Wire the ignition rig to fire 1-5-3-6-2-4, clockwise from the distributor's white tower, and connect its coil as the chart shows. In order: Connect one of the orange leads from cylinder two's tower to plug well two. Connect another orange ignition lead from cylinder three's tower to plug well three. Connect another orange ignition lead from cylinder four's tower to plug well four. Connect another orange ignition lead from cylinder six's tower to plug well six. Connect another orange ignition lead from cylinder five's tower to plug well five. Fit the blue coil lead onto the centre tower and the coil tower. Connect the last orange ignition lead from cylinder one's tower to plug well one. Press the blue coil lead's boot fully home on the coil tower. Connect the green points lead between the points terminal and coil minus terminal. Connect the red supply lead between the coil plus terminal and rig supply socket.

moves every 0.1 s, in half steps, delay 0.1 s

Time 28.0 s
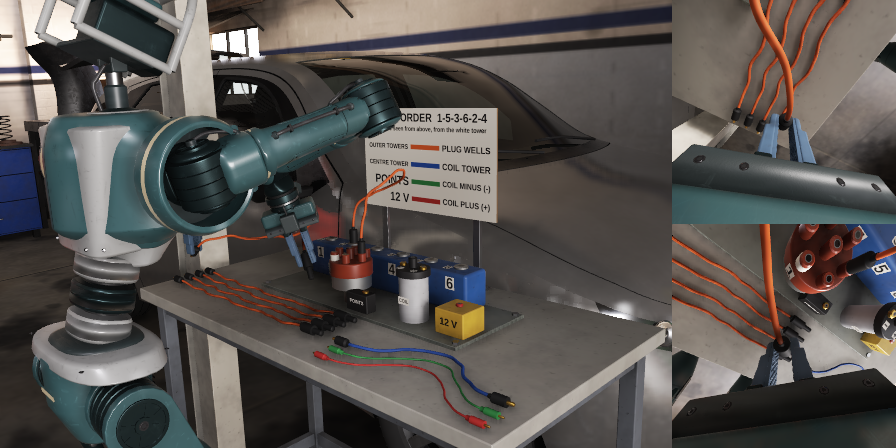C512 R485589584528595517596473492018e519508524 L411597648506599509447511416016e333530640

R516452543549530505500 L545466481479490466500
R516452543549530505500 L544466480479488466500
R519450545549530505500 L545464481478488468500
R531456559544532504500e501504498 L545464481479490469500
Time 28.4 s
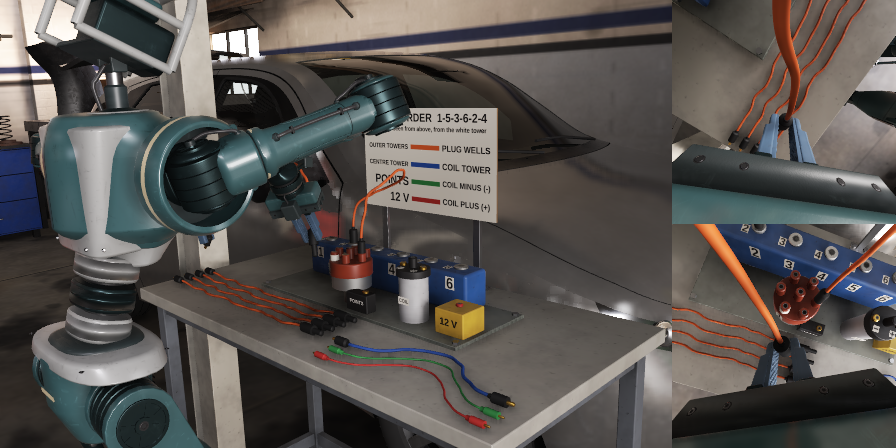C512 R489578593531584544592485462018e522508519 L421589644531595495456509411016e329530637

R547466575539536504500e496510517 L545464481479490469500
R559484588527536502500e489518538 L548464484479490469500
R569502594516532500500e480526554 L552464489482492472500
R573518592506526500500e478526553 L556468493486492477500
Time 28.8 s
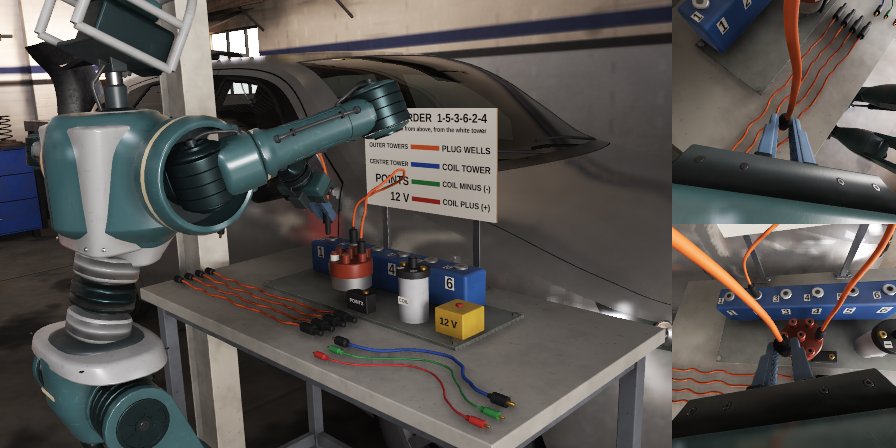C512 R500572610543573553578499438018e520512526 L431581640553584484465504407016e329530637

R570528584503520500500e476530553 L555470497487494481500
R567534576500516500500 L552474500492496485500
R561538564500510500500 L547480504495496490500
R555538555 L544486504497498495500
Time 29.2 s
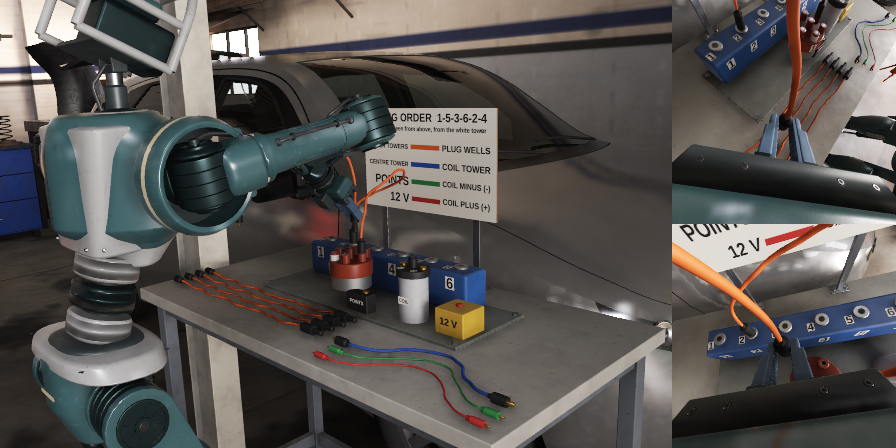C512 R515578628550572547568500427018e515519536 L443575640564575480469501405016e335529641

R547536546 L539488504498500496500
R535530533498500499500 L534488506e529488515
R521520521 L533490507498498499500e529486515
R511510509 L530492505e528490514
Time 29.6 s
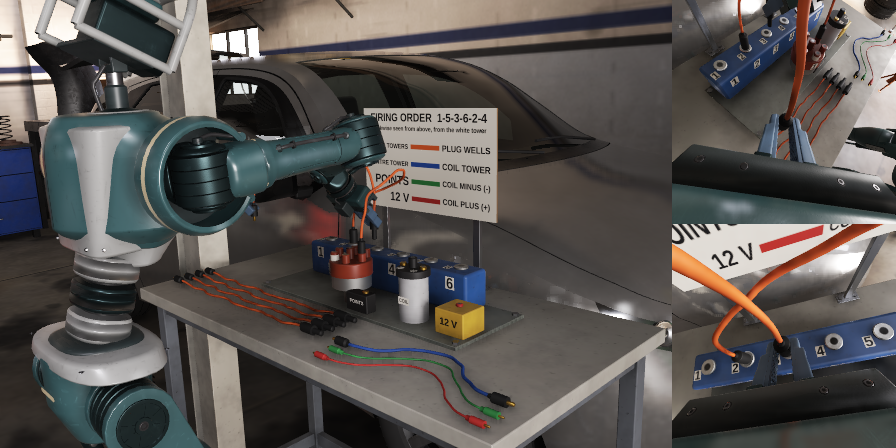C512 R524585637551572547567500426018e511526541 L451572641565573479469500405016e342527645

R502504501500500500500 L524494505e525496511
L514494502e513498506
L504498501e502498501
hold
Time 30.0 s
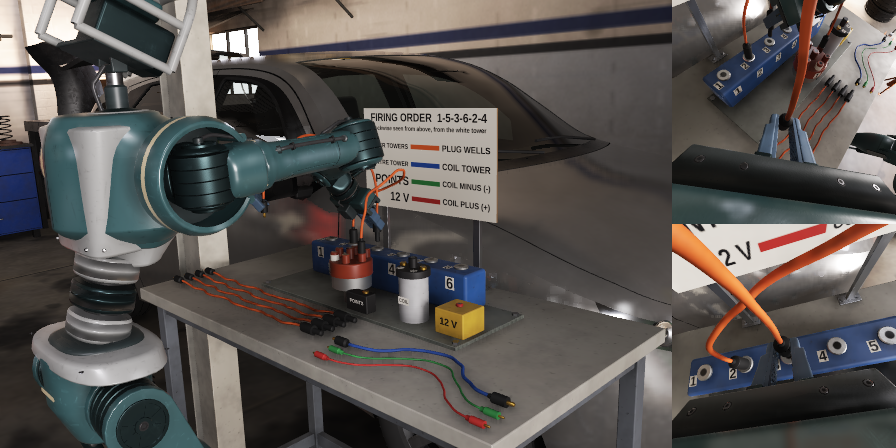C512 R525586638552572547567500426018e511526541 L456571642566573479470500405016e345526646

hold
hold
R500508500
R500516500
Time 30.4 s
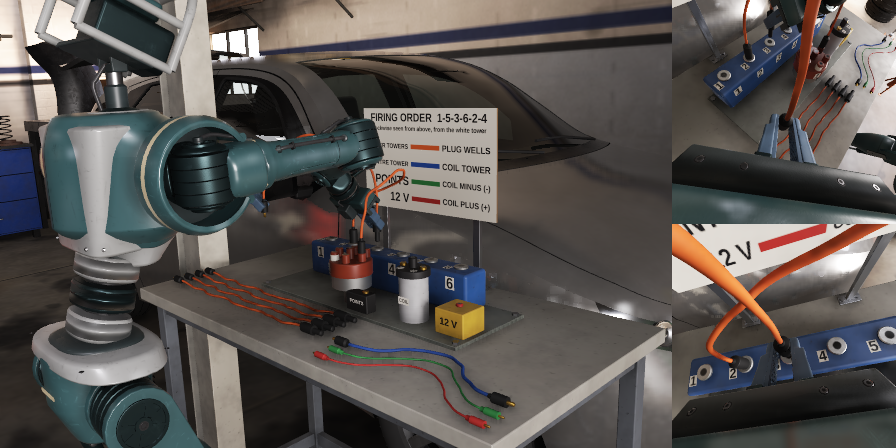C512 R525586638551572547567500426018e511526541 L456571642566572479470500405016e345526646

R499530502e495510506
R499534502
R500524500
hold
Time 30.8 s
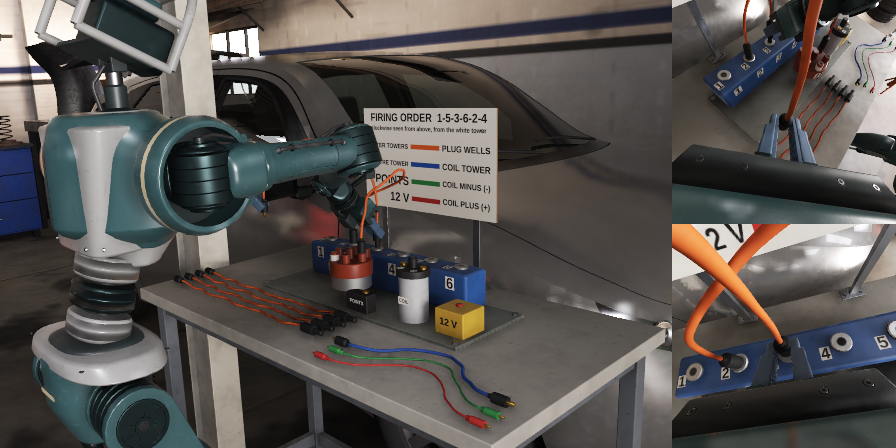C512 R525592638552572547567500426018e510529542 L456571642566573479470500405016e345526646

hold
hold
hold
R500518500
R500530500
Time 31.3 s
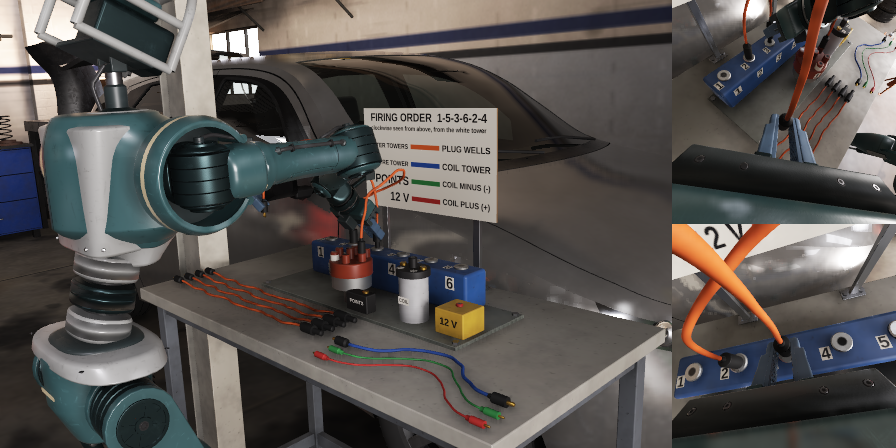C512 R525592638552571547567500426018e510529543 L456571642566572479470500405016e345526646

R500538500
R500540500
R502536501
hold
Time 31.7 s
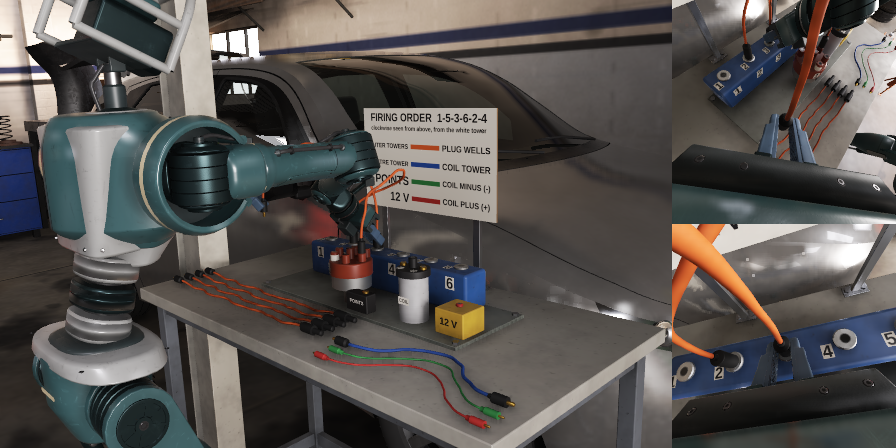C512 R525596638553571548567500426018e510532543 L456571641566572479470500405016e345526646

R501512498
R501500498
R500498500
hold
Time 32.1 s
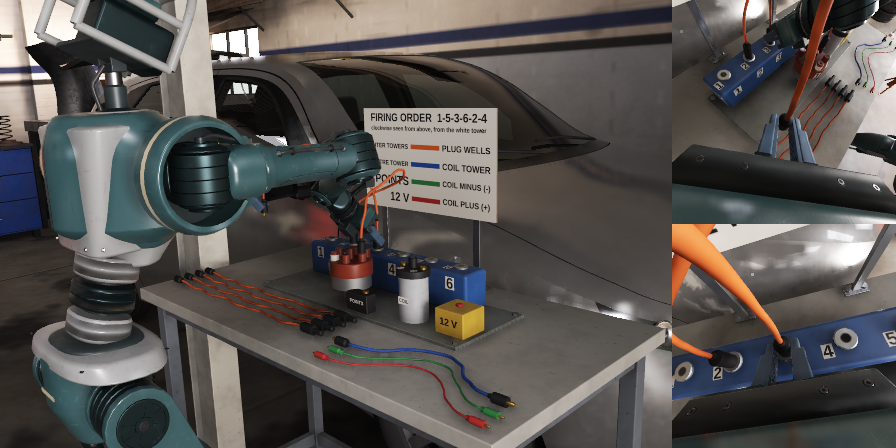C512 R525596638552571547567500426018e510532543 L456571642566573479470500405016e345526646

hold
hold
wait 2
R500498500500500500510
R500498500500500500509
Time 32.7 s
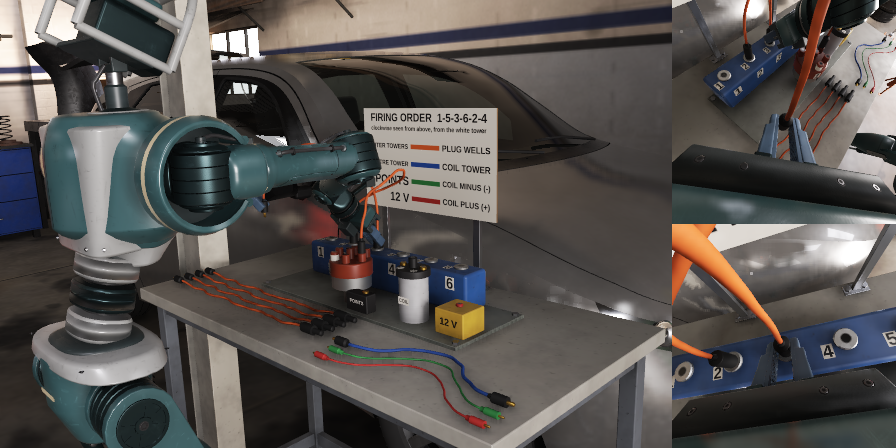C512 R525596638552572547567500426021e510532543 L456571642566573479470500405016e345526646

hold
hold
R495492493 L508500494500498500500
R483478483 L523500483500492500500
